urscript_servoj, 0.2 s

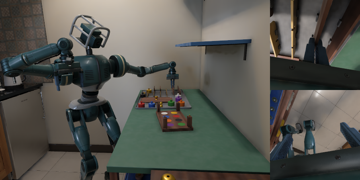R joints 114 63 -87 115 -69 108 -125, 372 -272 270, 0 0 -100, 0 -100 0, 110. L joints -46 64 73 62 75 -103 -95, 162 734 73, 15 -15 -98, 70 71 0, 5. Torso joints 319. Base. Camera 1313 -564 443, -78 58 -22, 60 80 -5
servoj([1.9918, 1.0957, -1.5107, 1.9989, -1.2019, 1.8776, -2.1742]) # right
rq_move(0) # right
servoj([-0.8001, 1.1158, 1.2658, 1.0895, 1.3124, -1.7917, -1.6626]) # left
rq_move(244) # left
set_torso([0.319])
set_base([0.000, 0.000, 0.0000])

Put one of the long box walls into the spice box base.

servoj([-0.7936, 1.1119, 1.3000, 1.1957, 1.3225, -1.8601, -1.5608]) # left
rq_move(255) # left
